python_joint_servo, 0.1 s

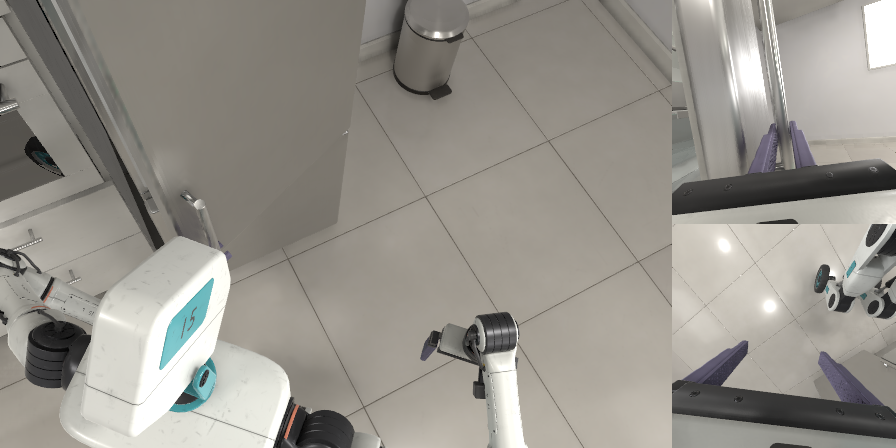R joints 136 98 -112 121 -82 113 -154, 295 -450 930, 0 0 -100, 0 100 0, 128. L joints 44 57 -115 122 -88 -71 -53, 402 116 830, 86 -49 18, -49 -87 0, 22. Torso joints 266. Camera -39 -234 2162, 41 8 -91, 31 -95 5
right.servo_j([2.377, 1.708, -1.957, 2.106, -1.440, 1.978, -2.696])
right.gripper.move(0.128)
left.servo_j([0.770, 0.993, -1.999, 2.124, -1.545, -1.236, -0.919])
left.gripper.move(0.022)
torso.move(0.266)

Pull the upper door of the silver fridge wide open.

right.servo_j([2.377, 1.708, -1.956, 2.107, -1.439, 1.979, -2.695])
left.servo_j([0.771, 1.001, -2.004, 2.123, -1.557, -1.232, -0.908])
left.gripper.move(0.035)
